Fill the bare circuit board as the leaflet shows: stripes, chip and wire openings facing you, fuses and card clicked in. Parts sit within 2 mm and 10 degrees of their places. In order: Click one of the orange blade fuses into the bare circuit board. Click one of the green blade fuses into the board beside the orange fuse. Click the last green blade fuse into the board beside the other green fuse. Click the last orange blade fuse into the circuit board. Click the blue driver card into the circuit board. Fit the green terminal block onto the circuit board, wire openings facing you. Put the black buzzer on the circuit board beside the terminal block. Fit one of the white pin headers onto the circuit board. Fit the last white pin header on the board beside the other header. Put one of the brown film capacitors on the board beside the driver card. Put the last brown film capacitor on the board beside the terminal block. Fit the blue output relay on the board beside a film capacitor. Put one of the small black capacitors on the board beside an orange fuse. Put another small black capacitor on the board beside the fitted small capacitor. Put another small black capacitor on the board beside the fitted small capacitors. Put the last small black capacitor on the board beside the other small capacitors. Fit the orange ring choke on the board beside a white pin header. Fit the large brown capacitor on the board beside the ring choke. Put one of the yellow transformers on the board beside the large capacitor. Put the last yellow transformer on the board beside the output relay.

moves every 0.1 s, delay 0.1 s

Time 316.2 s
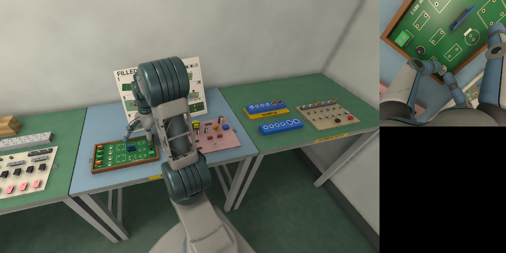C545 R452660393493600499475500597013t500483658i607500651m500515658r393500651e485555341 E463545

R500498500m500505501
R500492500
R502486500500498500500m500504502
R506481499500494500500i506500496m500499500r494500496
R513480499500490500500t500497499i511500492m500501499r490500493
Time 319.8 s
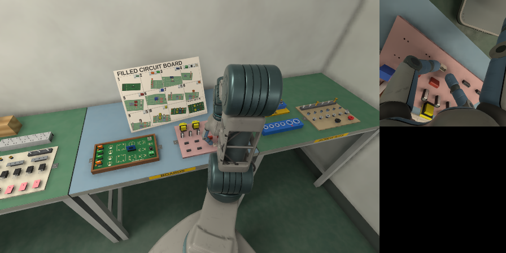C545 R528660384499600503401500485021t500480657i624500639m500520658r376500638e527550325 E463545

R499505500
R500503501
R500501500
hold
Rt500505500m500494500
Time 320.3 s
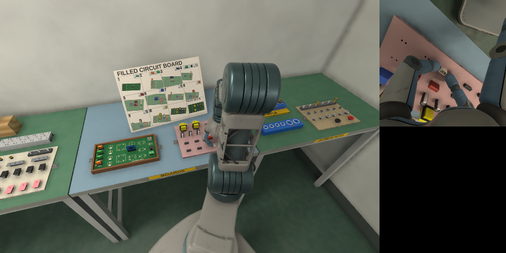C545 R528662384499600503401500485021t500480657i624500639m500520658r376500638e527550327 E463545

R500500500
Rt500505500m500494500
Rt500501500m500498499
Rt500503498i499500501m500494496r501500501
Rt500504498i496500504m500493496r504500504
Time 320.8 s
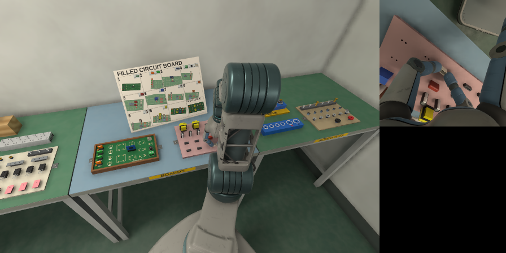C545 R528662384499600503401500485013t500484658i624500639m500516658r376500638e527550327 E463545

R500499500t500505498i494500505m500492497r506500505
R500495500i494500505r507500506
R499489500i495500504m500493497
R495482500i494500505r506500504
R489477500
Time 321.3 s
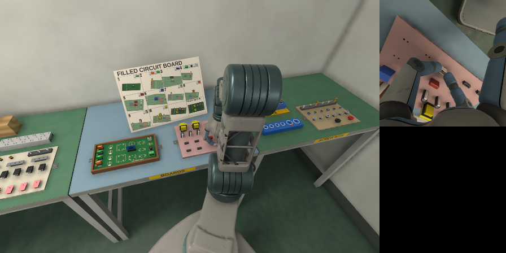C545 R528659384499600503401500485012t500484658i617500644m500515658r383500645e527550325 E463545

R477476501
R464479501i500500499r506500504
R455486501
R451492501
R449496502500500500500
